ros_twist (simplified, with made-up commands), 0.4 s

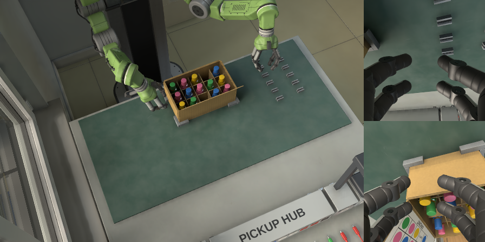R 464 -81 163, 10 39 -91, -97 26 1, 31, tips 19 -23 146, 18 23 146, -18 23 147, -18 -24 147. L 485 387 158, 39 -10 -92, 25 97 0, 29, tips 18 23 146, 18 -23 147, -18 -24 147, -18 24 147. Base. Camera 1333 -285 1647, -45 15 -88, 39 92 -4

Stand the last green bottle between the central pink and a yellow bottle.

right_twist: {linear: {x: 0.042, y: -0.184, z: -0.011}, angular: {x: 0.01, y: -0.01, z: -0.02}}
right_gripper: {position: 0.030}
right_thumb: {thumb_x: 0.000, thumb_y: 0.000, thumb_z: 0.000}
right_index: {index_x: 0.000, index_y: 0.000, index_z: 0.000}
right_middle: {middle_x: 0.000, middle_y: 0.000, middle_z: 0.000}
right_ring: {ring_x: 0.000, ring_y: 0.000, ring_z: 0.000}
left_twist: {linear: {x: 0.000, y: 0.000, z: 0.000}, angular: {x: 0.00, y: 0.00, z: 0.00}}
left_gripper: {position: 0.030}
left_thumb: {thumb_x: 0.000, thumb_y: 0.000, thumb_z: 0.000}
left_index: {index_x: 0.000, index_y: 0.000, index_z: 0.000}
left_middle: {middle_x: 0.000, middle_y: 0.000, middle_z: 0.000}
left_ring: {ring_x: 0.000, ring_y: 0.000, ring_z: 0.000}
cmd_vel: {linear: {x: 0.000, y: 0.000}, angular: {z: 0.000}}
